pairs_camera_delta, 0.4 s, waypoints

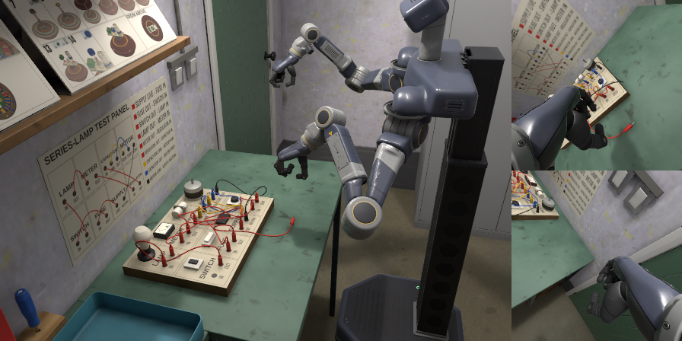R 110 -335 1790, 4 87 50, -99 11 -10, 10, tips 17 29 106, 17 65 108, 6 44 74, -10 40 66, -22 39 59. L 110 27 1377, -1 93 37, 93 14 -33, 16, tips 17 -25 106, 17 -67 108, 6 -44 74, -10 -40 66, -22 -39 60. Base. Camera 874, -5 -87 -50

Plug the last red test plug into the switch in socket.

R: position x=+0 y=+0 z=+0 rotation rx=-0.1 ry=+0.0 rz=+0.0 grip=-1 thumb thumb_x=+0 thumb_y=+0 thumb_z=+0 index index_x=+0 index_y=+0 index_z=+0 middle middle_x=+0 middle_y=+0 middle_z=+0 ring ring_x=+0 ring_y=+0 ring_z=+0 little little_x=+0 little_y=+0 little_z=+0 | L: position x=+40 y=+16 z=+29 rotation rx=-0.2 ry=-11.1 rz=-6.5 grip=-3 thumb thumb_x=+1 thumb_y=-3 thumb_z=+0 index index_x=+0 index_y=+3 index_z=+0 middle middle_x=-1 middle_y=+0 middle_z=+0 ring ring_x=+0 ring_y=+0 ring_z=+1 little little_x=+1 little_y=+0 little_z=+0 | base forward=+0 left=+0 turn_left=+0.0
